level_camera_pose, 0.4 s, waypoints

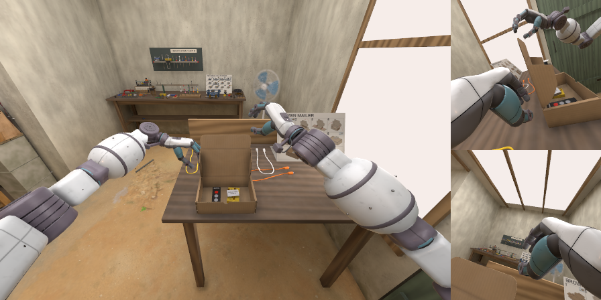R 114 240 606, -50 49 72, -3 -83 55, 37, tips 21 29 153, 30 86 154, 6 87 154. L -147 465 639, 45 88 -16, -88 41 -22, 24, tips 21 -36 153, 29 -80 155, 6 -81 155. Base. Head 0 31. Camera 1414, 0 52 85, 100 0 0
R528560401450549572497417555037t500500500i500500500m500500500 L463616410545588484412541478024t500500500i500500500m500500500 B500500500 E500500

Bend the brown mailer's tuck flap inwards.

R515555403464535587487406533037m501501499 L486626412540591487409538486024
